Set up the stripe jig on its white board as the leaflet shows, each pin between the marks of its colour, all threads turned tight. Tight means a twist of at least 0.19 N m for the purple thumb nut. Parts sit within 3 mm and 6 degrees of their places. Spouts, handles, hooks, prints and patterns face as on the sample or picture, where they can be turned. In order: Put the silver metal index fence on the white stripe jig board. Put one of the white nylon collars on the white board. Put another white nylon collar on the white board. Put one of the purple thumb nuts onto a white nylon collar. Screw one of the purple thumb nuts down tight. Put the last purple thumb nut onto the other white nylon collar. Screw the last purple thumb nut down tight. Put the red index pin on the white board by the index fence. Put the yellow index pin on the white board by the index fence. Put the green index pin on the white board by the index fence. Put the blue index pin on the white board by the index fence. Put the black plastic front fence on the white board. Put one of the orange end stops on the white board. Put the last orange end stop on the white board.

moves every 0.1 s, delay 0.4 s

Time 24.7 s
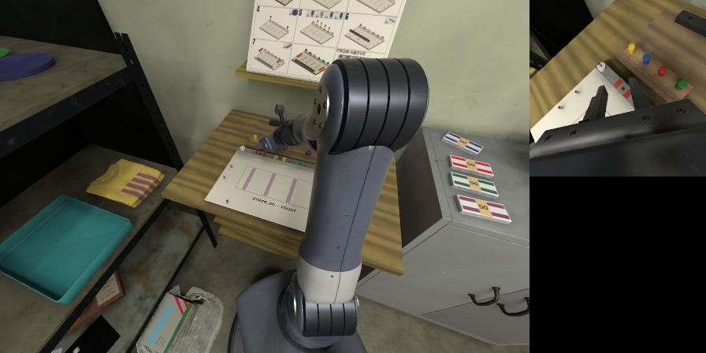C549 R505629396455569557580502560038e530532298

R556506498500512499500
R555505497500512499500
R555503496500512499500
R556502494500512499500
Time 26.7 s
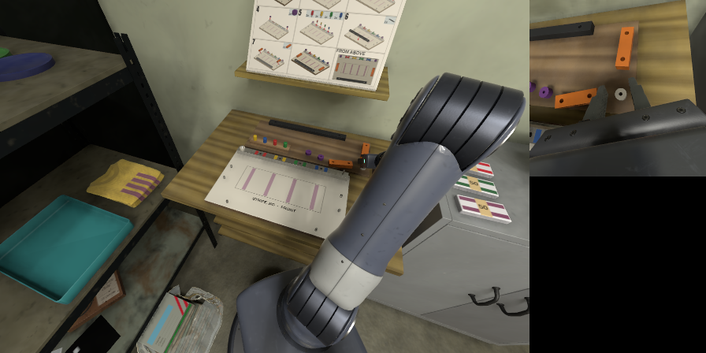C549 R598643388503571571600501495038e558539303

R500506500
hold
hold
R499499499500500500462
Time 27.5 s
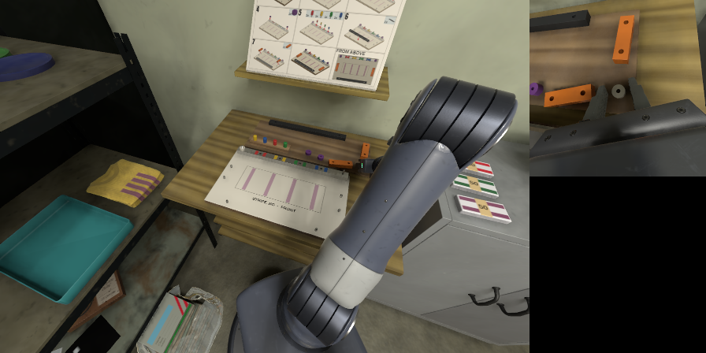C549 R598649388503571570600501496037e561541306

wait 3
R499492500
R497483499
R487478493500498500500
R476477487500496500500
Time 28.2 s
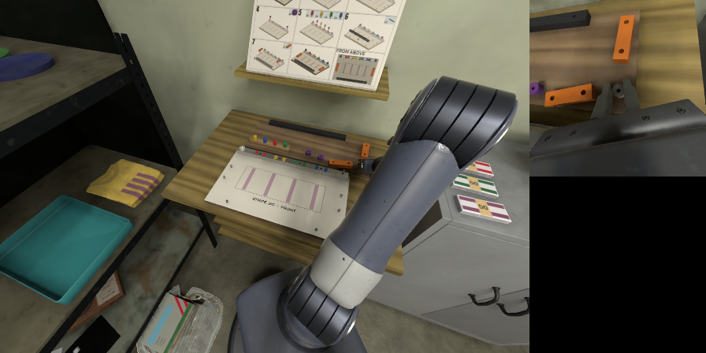C549 R598649388503571570600501496020e560541306

R467477483500495500500
R463479481500494500500
R463482479500494500500
R466489480500494500500
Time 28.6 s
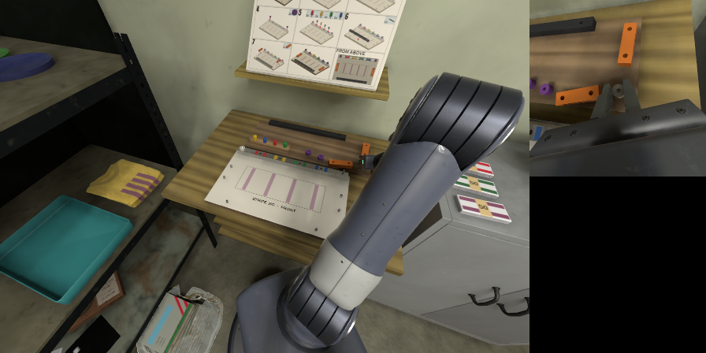C549 R594641386501571570600501497020e554536299

R474498485
R485505490500498500500
R494505496
R499502499
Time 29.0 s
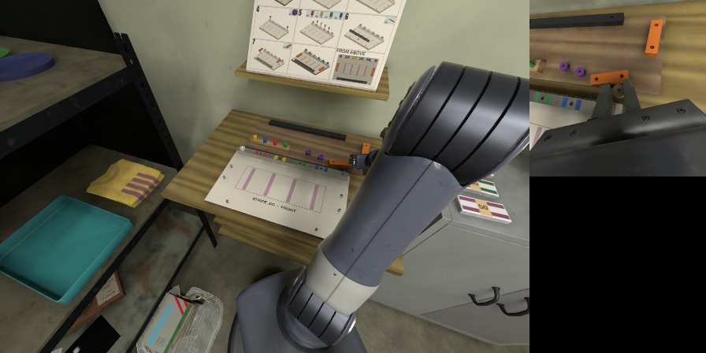C549 R580634379497571570600500504020e546531290

hold
hold
hold
hold
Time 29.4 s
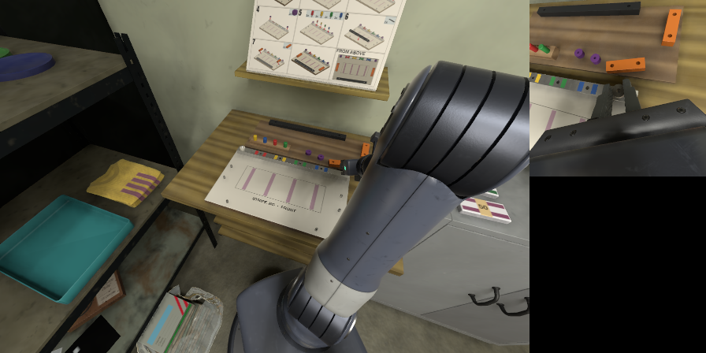C549 R573634374494571570600500509020e542530287

hold
R500500501
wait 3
R500502499
R500504499499499501500
R500505500
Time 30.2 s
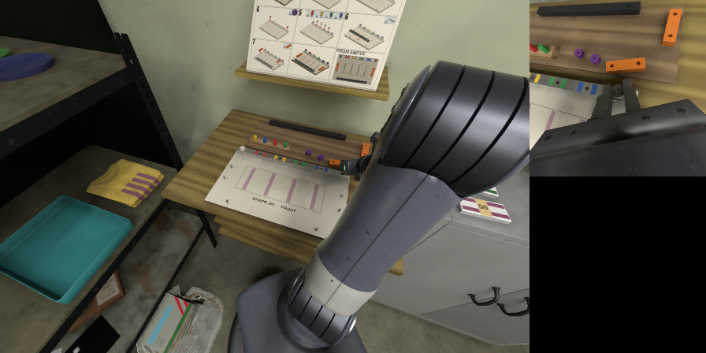C549 R573634374494571570600500508020e542530287

R500505500
R500507500
R500510499
R500512499
R500512500
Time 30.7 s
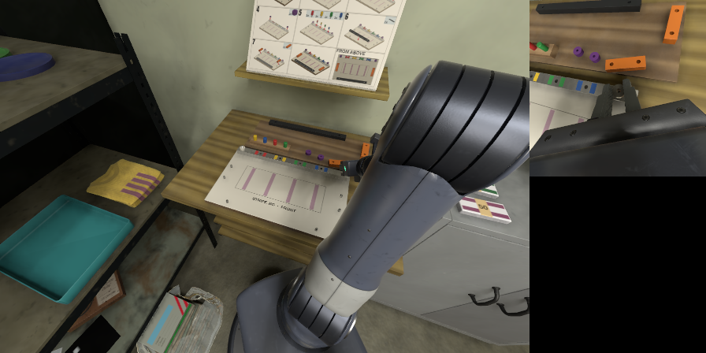C549 R573636374493572569600501509020e543531289

R500508500
hold
hold
R500500499500500500512
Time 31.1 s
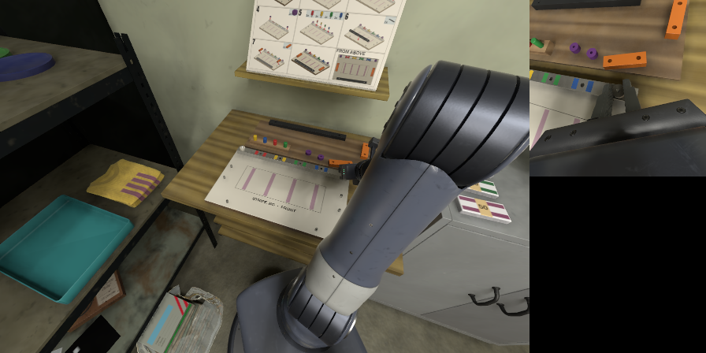C549 R573640374493572569600501509020e545531291

hold
R500499500
hold
hold
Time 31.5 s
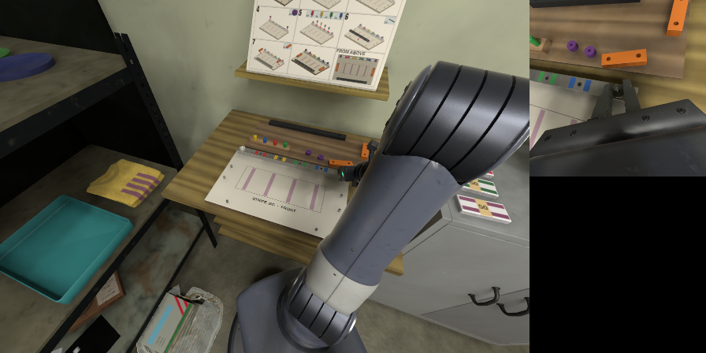C549 R573642374493571570600501509020e546532292

hold
hold
hold
R500490502500499500500
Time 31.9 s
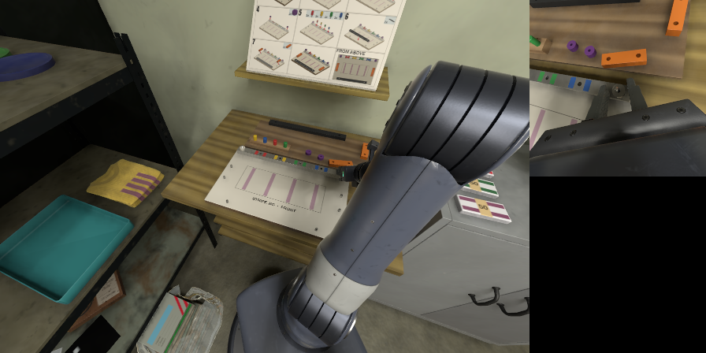C549 R573641374493571570600501509032e546532292

R499480505501499500508
R496471515503498500500
R492470526503496500508
R484491533501494500500
R477514535498493499500
R474521537498493500500
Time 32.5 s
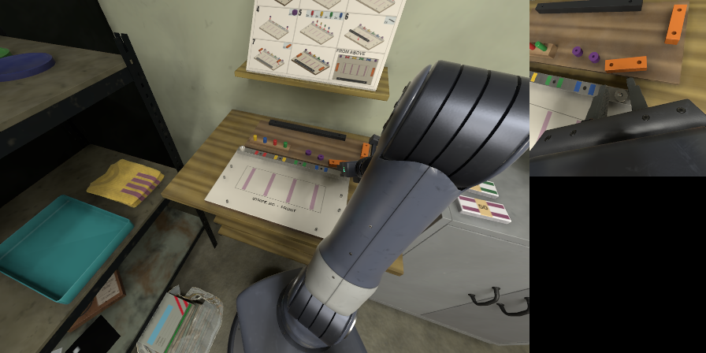C549 R572634378492570571599501511040e543531289

R475519536499493501500
R482518526500495500500
R490516514500497500500
R496509505
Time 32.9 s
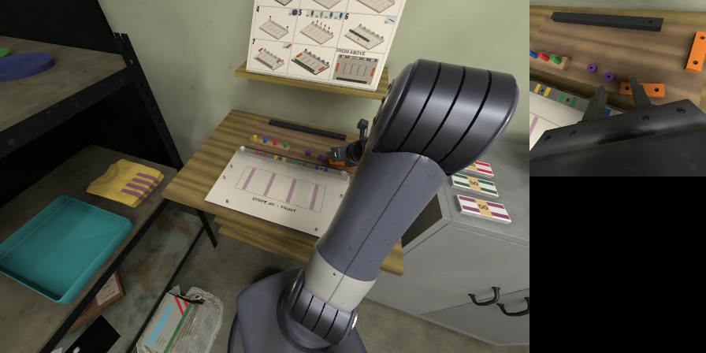C549 R563635393485571569598501521041e544534299

R499502501
hold
hold
R500506500
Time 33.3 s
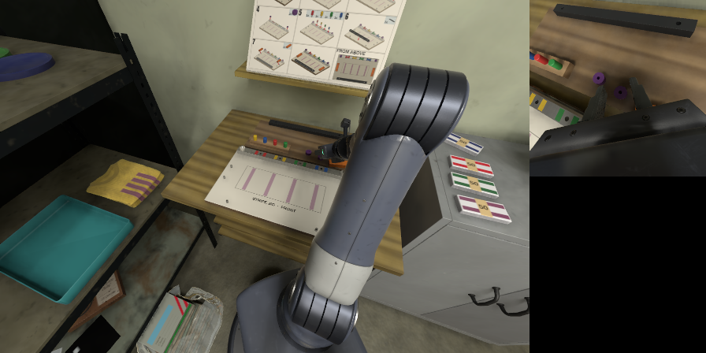C549 R558642401481571567597501526041e546538308

R500513500501501499500
R500514500
R500511499
R500507499
hold
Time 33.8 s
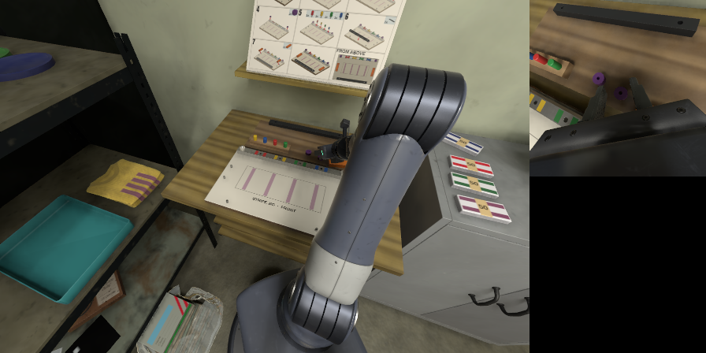C549 R558643401481571568597501526041e546538309

hold
R500499500500500500460
hold
hold
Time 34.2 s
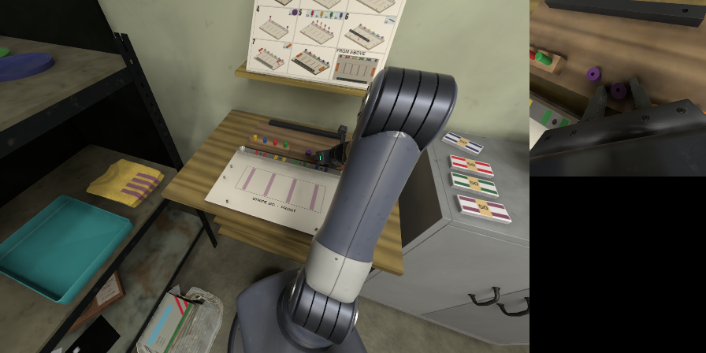C549 R558648401482571568597500525041e547540312

hold
hold
hold
hold
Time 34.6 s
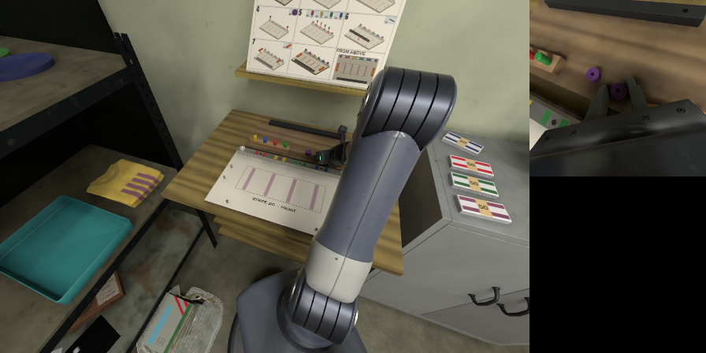C549 R558648401482571568597500525029e547540312

hold
R500491499
R501482497
R506476487
R511475476
R517479467500501501500
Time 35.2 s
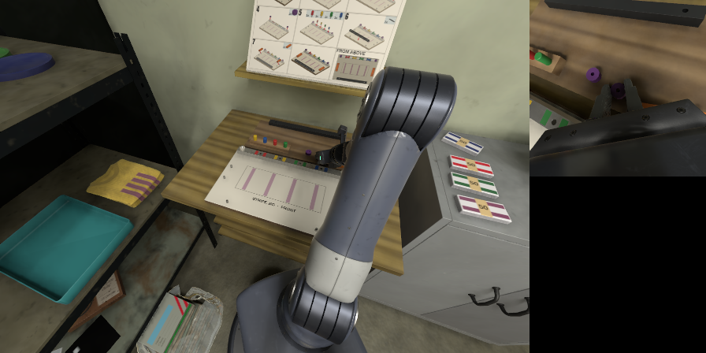C549 R558648401482571568597500525024e547540312

R522485462500502500500
R523487461500502500500
R521489463500502500500
R515497473
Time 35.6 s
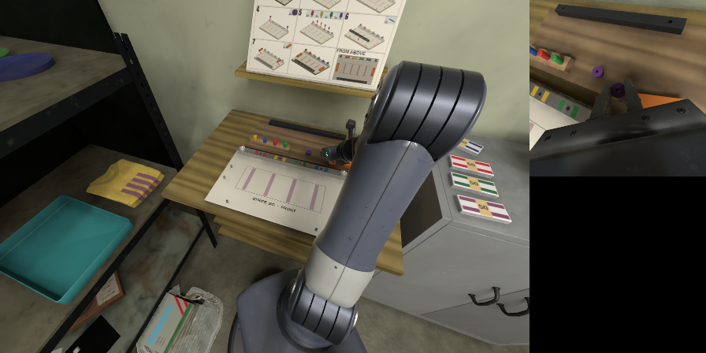C549 R561638394482571568597500525024e545535303

R509504483
R505504492
R501502498500501500500
hold
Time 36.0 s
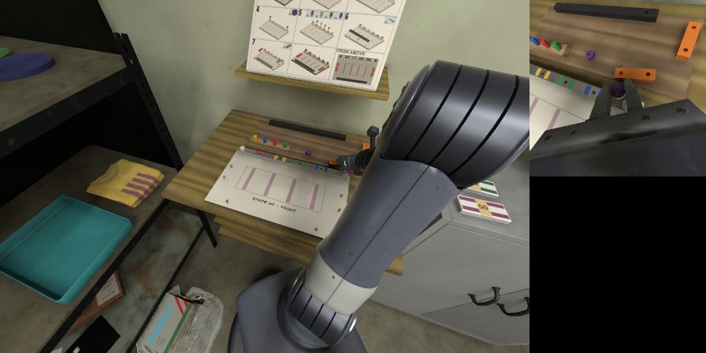C549 R571633378484570569598500522024e544531290

R500500500
hold
R500502500
R500504500499500499500
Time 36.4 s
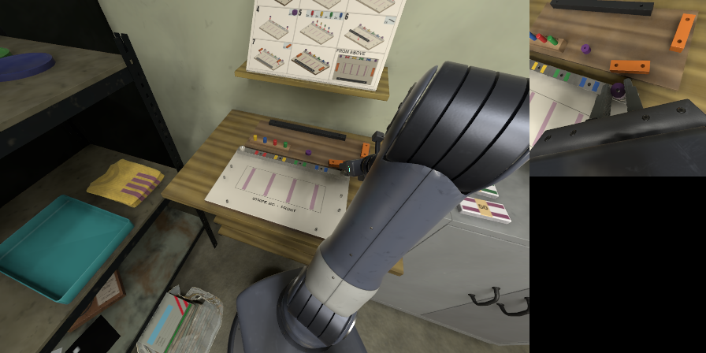C549 R572634374485570569598500521024e545531289

R500505500
R500505500
R500508499
R500509499
R500506500
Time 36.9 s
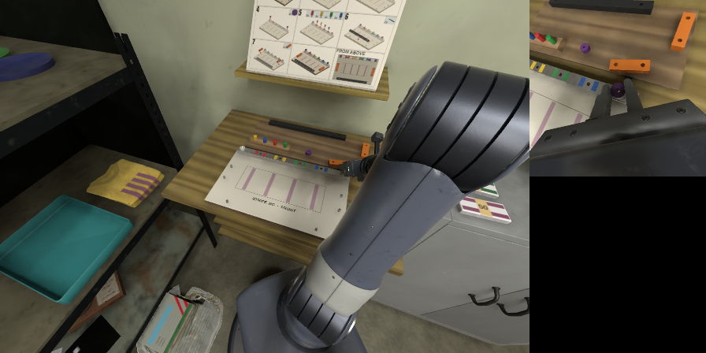C549 R572635374485571569598500521024e545531289

hold
hold
R500500500500500500511
hold
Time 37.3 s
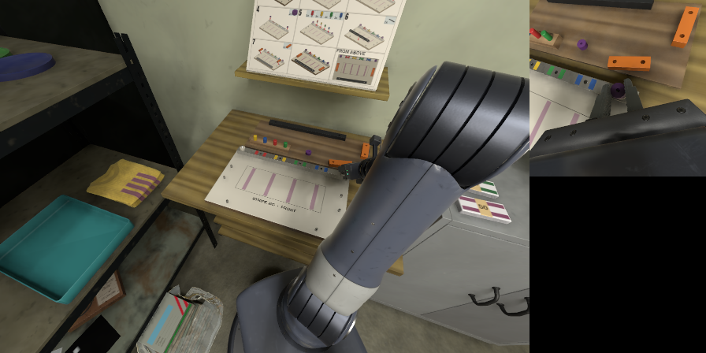C549 R572638374485571569598500521024e547532291

R500499500
hold
hold
hold
hold
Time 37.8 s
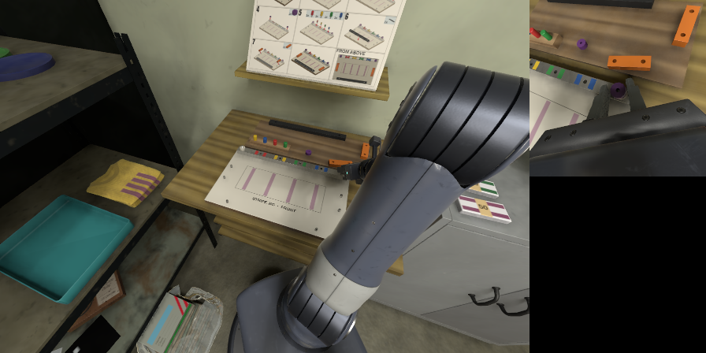C549 R572638374485571569598500521034e547532291

hold
R500500500497498498500
R500501499495496497500
R500501499492494496500
R500501499489493495500
R500501499487492493500
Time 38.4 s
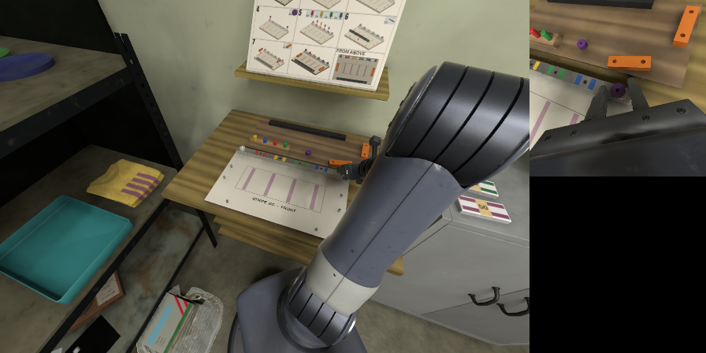C549 R572638374485572567597499523035e546532291

R500502498486491493500
R500502498487491493500
R501502499487491493500
R501501499486491493500
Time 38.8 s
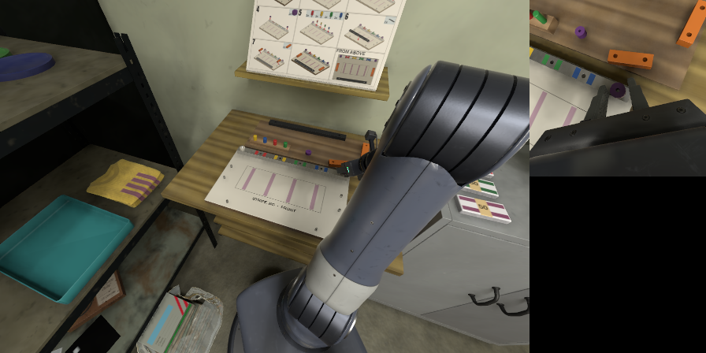C549 R572639374484581556595496531035e546532292

R500502498486491493500
R500502498487491493500
R500502498487491494500
R500501499487491494500
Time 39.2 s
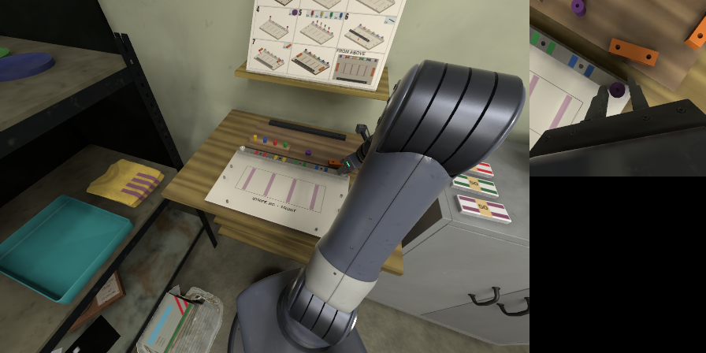C549 R573640374488593534588495547035e545533296

R501501499487492493500
R501501498489493494500
R500501499492491496500
R500500499496476497500
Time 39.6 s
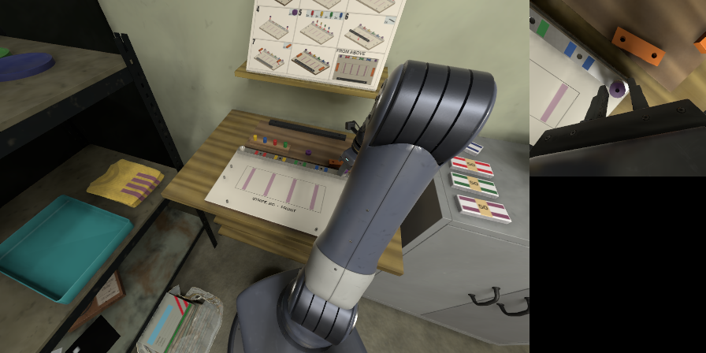C549 R573640373494599513580497559035e545535302

R500500499498461499500
R500500499499454500500
R500500500500453501500
R500500500500452501500
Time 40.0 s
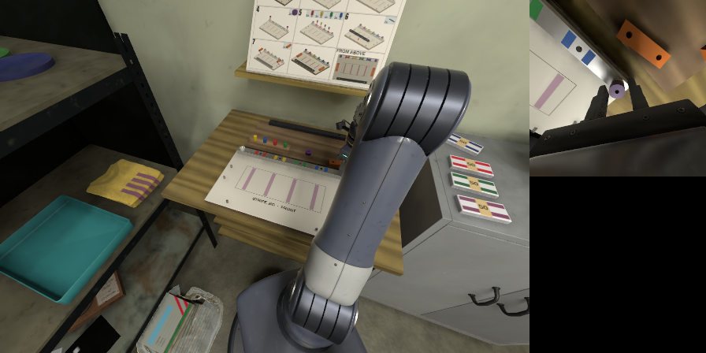C549 R573641373500600500571500570035e545537306

R500500499500451500500
R500499499500452500500
R500499500500452500500
R500500500500452500500
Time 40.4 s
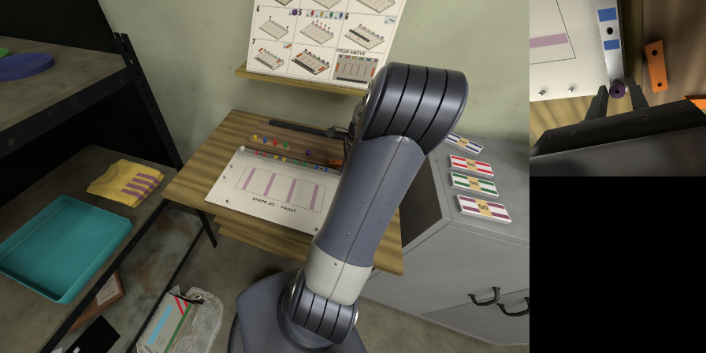C549 R573641373500600499509501600035e545537307

R499500499500453500500
R500499499500453500500
R500499500500452500500
R500500500499452500500
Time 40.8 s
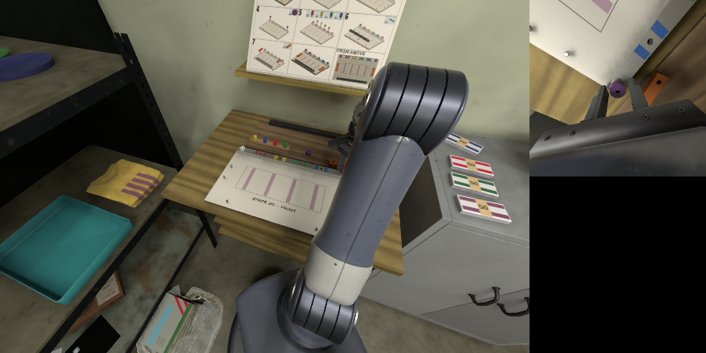C549 R573641373501600499440501580035e545537307

R500500499499456500500
R500500499500472500500
hold
R500499500
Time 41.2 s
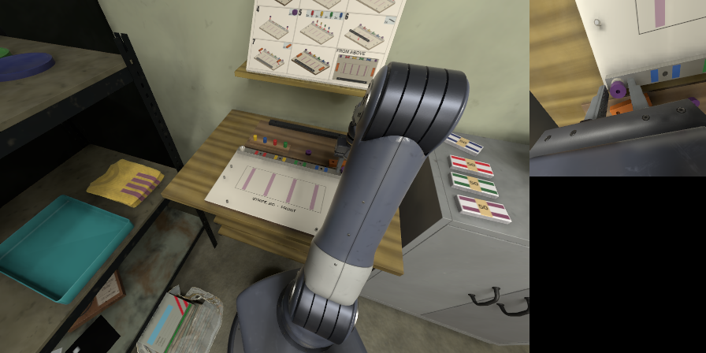C549 R573641373501600499401501511035e544537307

hold
R500500500500500500465
R500500499500500501500
R499499500500504501500
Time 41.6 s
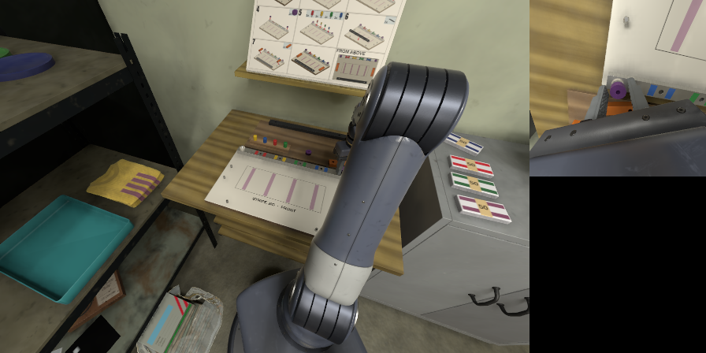C549 R573641373501600499401501486035e544537307

R499499500500522501500
R500499500500540500500
R500499500500549500500
R500499500500550500500
R500499500500551500500
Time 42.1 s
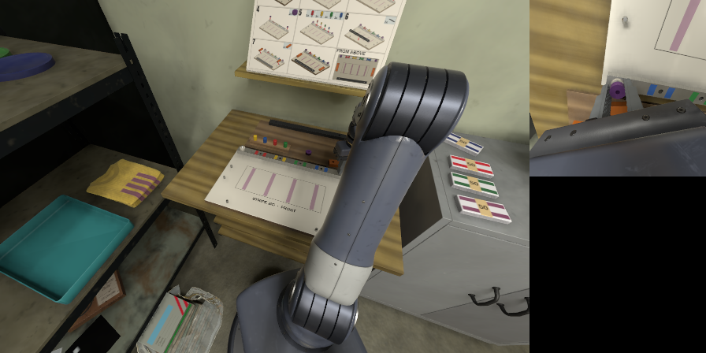C549 R573641373500600499401500488024e545537307

R500499500500550500500
R500499500500550500500
R500499500500550500500
R500499500500551500500
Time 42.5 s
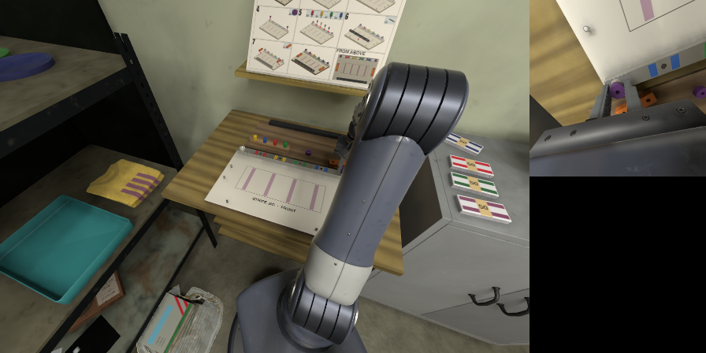C549 R573641373500600499421500561024e545537307

R500499500500551500500
R500499500500551500500
R500499500500550500500
R500499500500550500500
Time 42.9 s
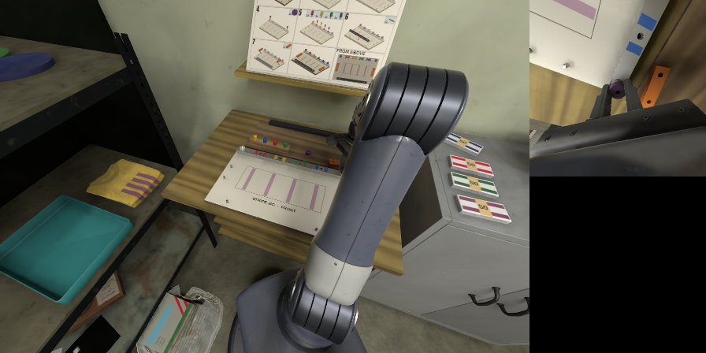C549 R573641373499600499476501597024e545537307

R500499500500551500500
R500499500500550500500
R500499500499550500500
R500499500499551500500
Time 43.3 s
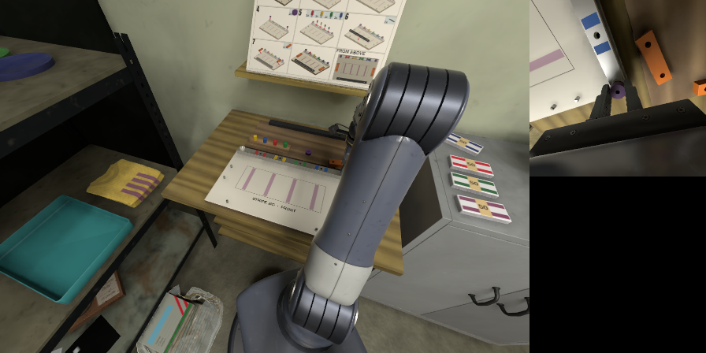C549 R573641373499600500550501587024e545537307

R500499500500548500500
R500499500500530500500
hold
hold
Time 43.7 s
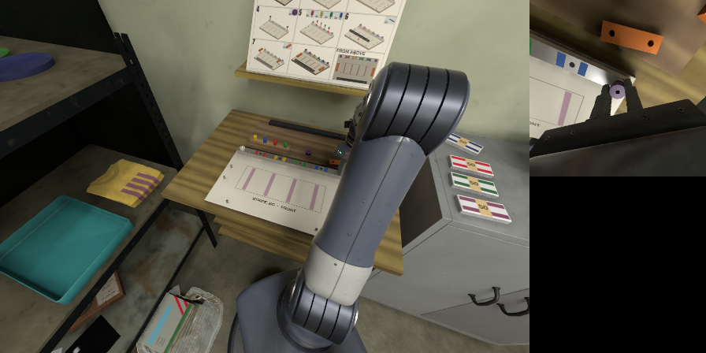C549 R573641373499600500598501519024e545537307

hold
R500499500500500500510
R500499500500500500509
hold
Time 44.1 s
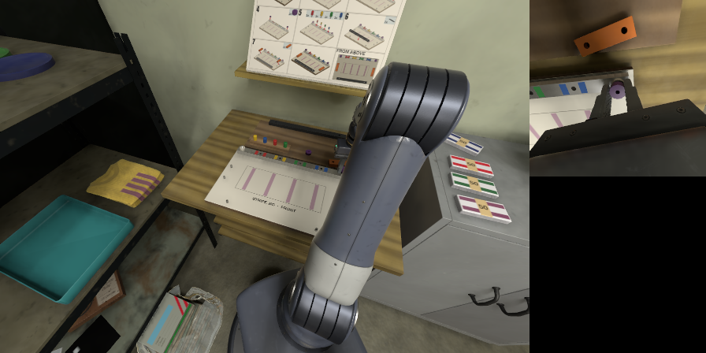C549 R573641373499600500598500483024e545537307

hold
R500500499500487500500
R500500499500465500500
R500500499500450500500
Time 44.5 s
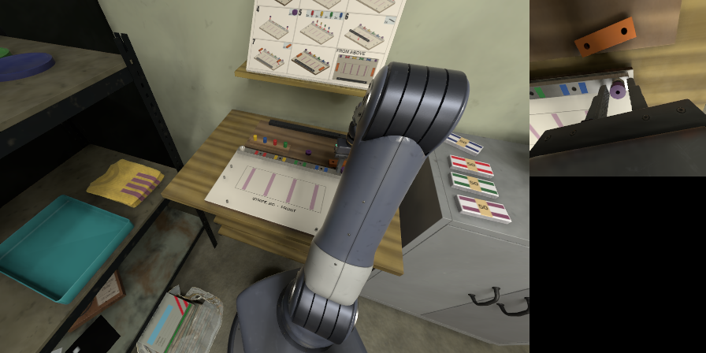C549 R573641373500600500598500483033e545537307

R500500499500447500500
R500499500500446500500
R500499500500446500500
R500500499500445500500
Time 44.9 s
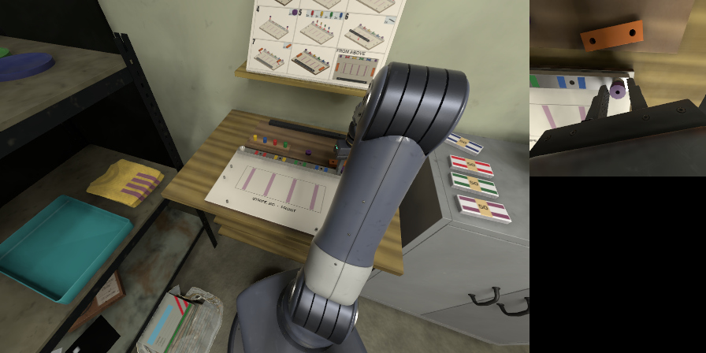C549 R573641373500600500600500508033e545537307

R500500499500446501500
R500499500500445501500
R500499500501446500500
R500500499501446500500
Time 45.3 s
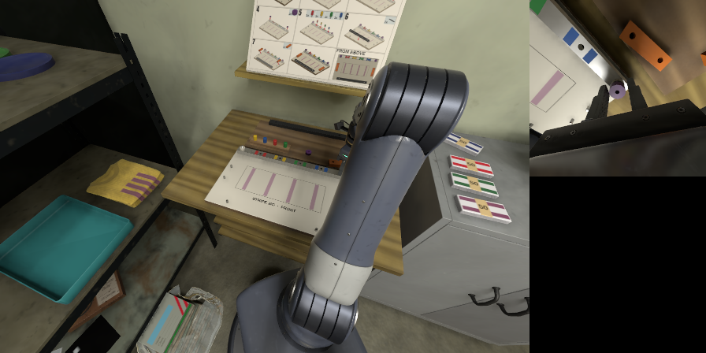C549 R573641373500600499554501584033e545537307

R500500499500446500500
R500500500500445500500
R500499500500445500500
R500499499500446500500
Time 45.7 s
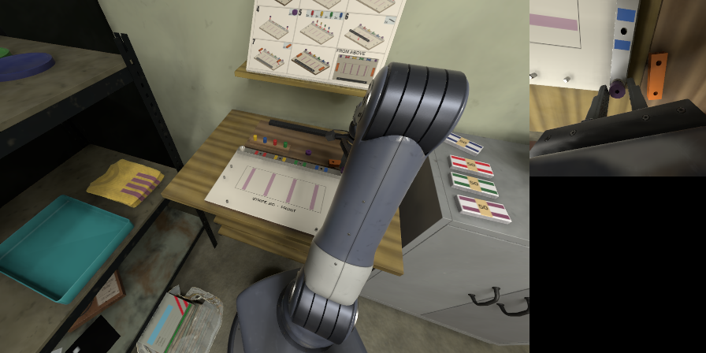C549 R573641373499600500484500599033e545537307

R500500499500446500500
R500500500501445500500
R500500500501445500500
R500499499500445500500
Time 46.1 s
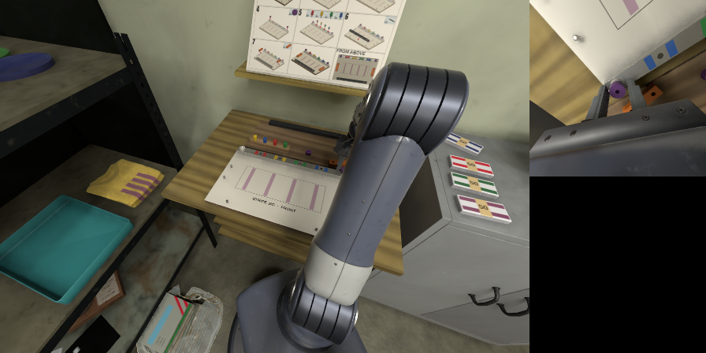C549 R573641373499600499411500546033e545537307

R500499499500446500500
R500500500500446500500
R500500500500445500500
R499500500500445500500
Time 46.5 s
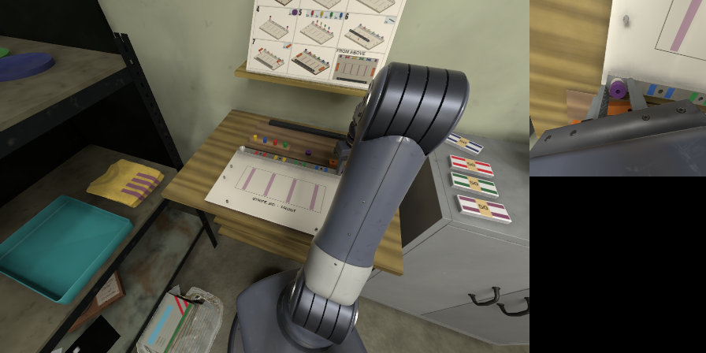C549 R573641373500600500403499475033e545537307

R500499499501446500500
R500499499501445500500
R500499499500445500500
R500500500500446500500
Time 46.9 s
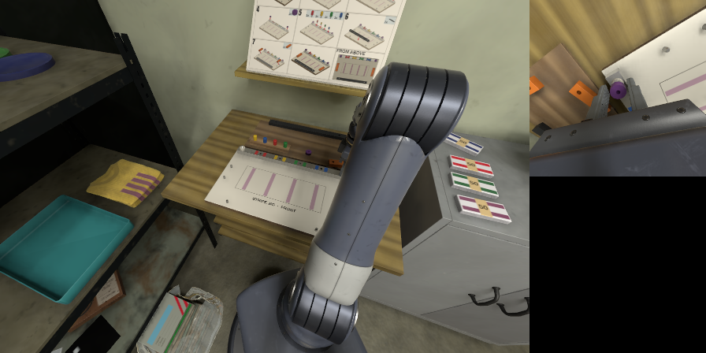C549 R573641373499600499453499412033e545537307

R500500500501445500500
R500500500501458500500
R500499499500480500500
hold
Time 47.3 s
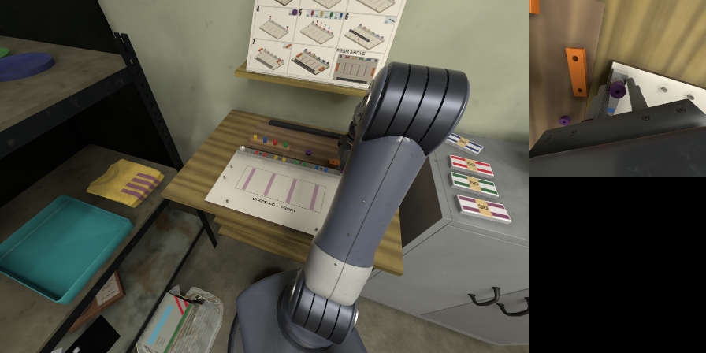C549 R573641373500600499543500410033e545537307

hold
R500500500500500500468
hold
hold
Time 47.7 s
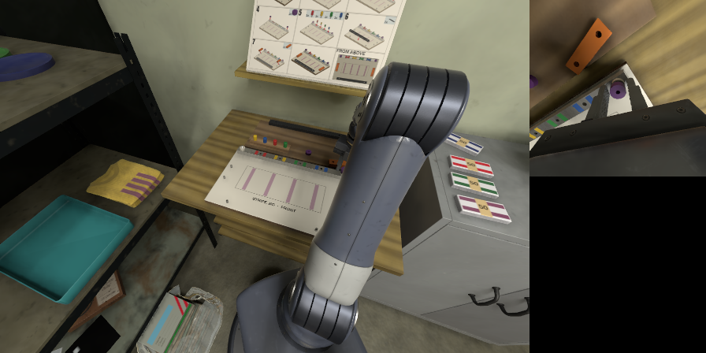C549 R573641373499600500580500440033e545537307

hold
R500500500500513500500
R500500500500535500500
R500500500500550500500
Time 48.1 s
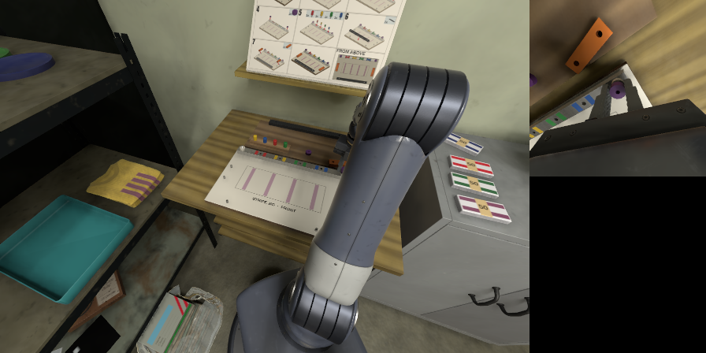C549 R573641373499600500581500441024e545537307

R500500500500553500500
R500500500500554500500
R500500500500555500500
R500500500499555500500
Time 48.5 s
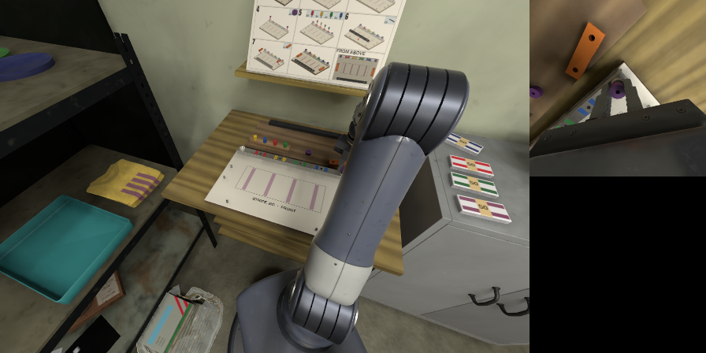C549 R573641373499600500563500423024e545537307

R500500500499555500500
R500500500500555500500
R500500500500554500500
R500500500500555500500
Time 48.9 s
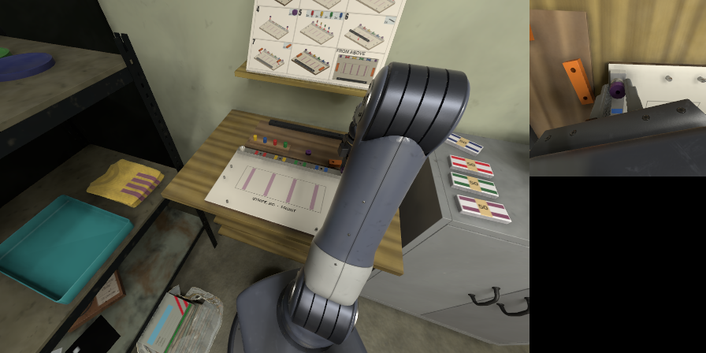C549 R573641373500600500477500403024e545537307

R500500500500555500500
R500500500500555500500
R500500500500555500500
R500500500500554500500
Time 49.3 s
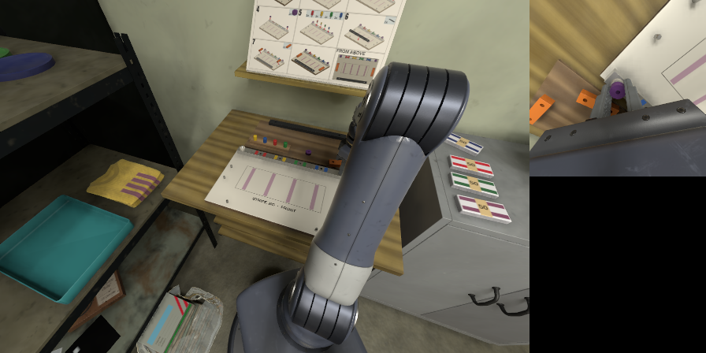C549 R573641373500600500412500452024e545537307

R500500500500555500500
R500500500500554501500
R500500500500554501500
R500500500499555500500
